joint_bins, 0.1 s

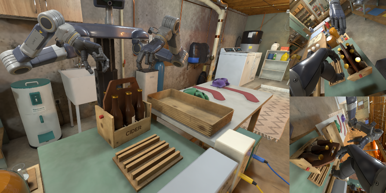R joints 73 81 -56 111 117 -82 -68, 404 -197 340, 48 13 -87, -20 98 4, 45, tips 15 17 124, 24 76 125, 6 76 125, -10 40 66, -21 39 60. L joints 26 83 -53 88 98 -91 -16, 448 19 340, -9 -6 -99, -18 98 -4, 44, tips 15 -17 124, 24 -77 125, 6 -76 125, -10 -40 66, -21 -39 59. Torso joints 591. Base. Camera 1034 -359 463, -78 51 -36, 53 85 3

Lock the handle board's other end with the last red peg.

done
